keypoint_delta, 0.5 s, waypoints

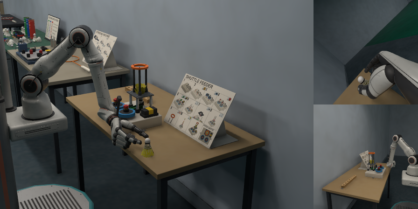R -74 797 1700, 89 27 -36, -37 -1 -93, 31, tips 21 30 177, 22 104 178, 9 62 105, -14 57 94, -30 56 85. Base. Camera 875, 0 35 94, 100 0 0

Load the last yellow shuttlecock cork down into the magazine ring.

R524507490493500484507501518t500514500i500488500m500501500r500500501l500500500 B500500500
